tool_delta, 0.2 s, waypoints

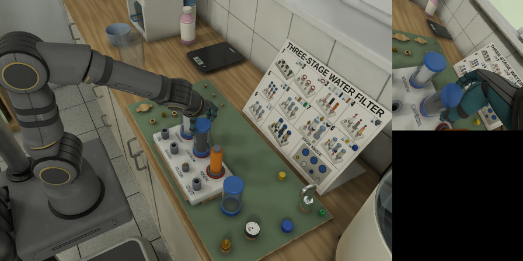R 12 655 650, 0 100 0, 63 0 77, 64, tips 12 1 105, 18 77 105, 3 77 105. Base. Camera 822, 0 72 69, 100 1 0

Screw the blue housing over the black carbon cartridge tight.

R500500500500500499501t500500500i500500500m500500500
